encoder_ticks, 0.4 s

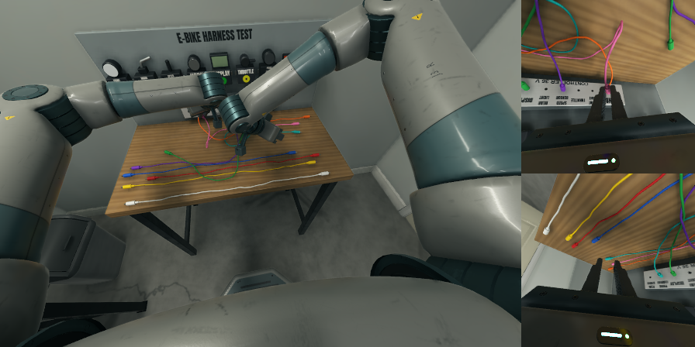R joints 109 14 -120 115 -108 98 -30, 610 -157 122, 46 -54 -71, 77 64 1, 28. L joints 89 19 -96 92 45 -92 101, 783 118 124, 63 31 -71, -44 90 0, 12. Torso joints 690. Base. Camera 129 -12 556, 58 -10 -81, -17 -99 0
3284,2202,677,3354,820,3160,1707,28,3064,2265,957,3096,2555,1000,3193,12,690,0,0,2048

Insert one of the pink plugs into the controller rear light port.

3259,2265,657,3448,937,3229,1954,28,3054,2187,947,3026,2539,1135,3079,0,690,0,0,2048
